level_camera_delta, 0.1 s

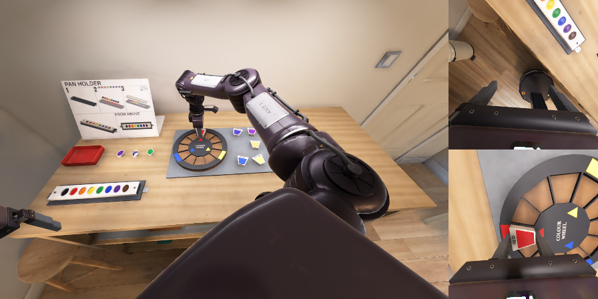R -127 563 594, 0 100 0, 6 0 -100, 49. L -446 391 46, 0 100 0, 72 0 69, 110. Base. Head -44 50. Camera 618, 0 77 64, 100 0 0

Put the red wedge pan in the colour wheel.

R500507500500500500487 L500500500500500500500 B500500500 E500500
